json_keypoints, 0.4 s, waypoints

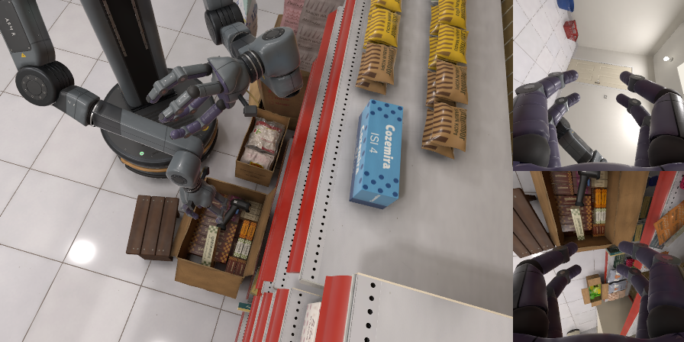R 703 -45 604, 27 11 -96, 67 70 27, 66, tips 22 -43 176, 22 43 176, -22 42 176, -22 -42 176. L 658 -79 1168, 9 -99 -12, 11 -11 99, 68, tips 22 44 176, 22 -43 176, -22 -43 176, -22 43 176. Camera 1028 -144 1715, -31 27 -91, 50 86 8
{"right": {"points": [670.0, -58.3, 718.6, 674.1, -75.4, 592.4, 731.3, -15.5, 615.5], "thumb": [22.1, -42.7, 175.7], "index": [22.1, 42.5, 175.7], "middle": [-22.1, 41.9, 175.7], "ring": [-22.1, -41.9, 175.7]}, "left": {"points": [646.6, 39.9, 1182.2, 662.5, -83.5, 1211.4, 652.7, -74.0, 1124.5], "thumb": [22.1, 44.0, 175.8], "index": [22.1, -43.1, 175.7], "middle": [-22.1, -43.1, 175.7], "ring": [-22.1, 43.1, 175.7]}}

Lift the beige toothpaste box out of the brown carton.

{"right": {"points": [670.0, -57.9, 615.3, 674.0, -75.0, 489.0, 731.4, -15.0, 512.1], "thumb": [22.1, -43.3, 176.0], "index": [22.1, 42.1, 175.8], "middle": [-22.1, 42.3, 175.7], "ring": [-22.1, -42.3, 175.7]}, "left": {"points": [646.4, 40.1, 1078.9, 662.2, -83.3, 1108.2, 652.3, -73.8, 1021.2], "thumb": [22.1, 43.2, 175.0], "index": [22.1, -43.5, 175.8], "middle": [-22.1, -43.5, 175.8], "ring": [-22.1, 43.5, 175.8]}}
